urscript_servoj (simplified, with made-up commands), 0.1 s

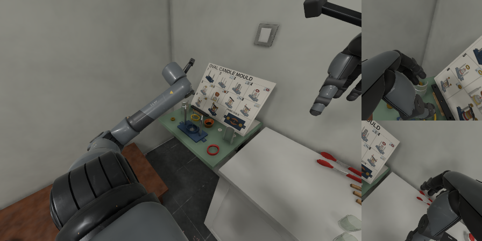R joints 113 42 -62 84 -99 98 -114, 500 69 394, 0 0 -100, 100 0 0, 96, tips 17 -13 122, 29 106 124, 6 107 125, -18 107 121. L joints 2 57 16 114 27 -85 109, 556 551 206, 67 -14 -73, -7 -99 13, 50, tips 17 -13 124, 27 -81 125, 6 -78 125, -13 -40 67. Torso joints 626. Camera 105 66 542, 49 60 -63, 77 -64 0
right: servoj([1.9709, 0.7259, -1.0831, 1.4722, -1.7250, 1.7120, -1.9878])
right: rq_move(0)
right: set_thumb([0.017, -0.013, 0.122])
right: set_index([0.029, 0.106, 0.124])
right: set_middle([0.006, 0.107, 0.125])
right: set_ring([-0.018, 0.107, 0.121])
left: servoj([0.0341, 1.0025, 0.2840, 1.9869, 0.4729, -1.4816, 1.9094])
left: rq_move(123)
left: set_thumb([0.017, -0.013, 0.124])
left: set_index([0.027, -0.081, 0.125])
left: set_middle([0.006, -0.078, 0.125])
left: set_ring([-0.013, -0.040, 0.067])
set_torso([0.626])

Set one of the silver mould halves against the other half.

right: servoj([1.9700, 0.7264, -1.0831, 1.4713, -1.7241, 1.7121, -1.9893])
left: servoj([0.2566, 1.1674, 0.0992, 1.7371, 0.6211, -1.5749, 1.7055])
left: rq_move(171)
left: set_thumb([0.017, -0.022, 0.124])
left: set_index([0.026, -0.069, 0.125])
left: set_middle([0.006, -0.065, 0.125])
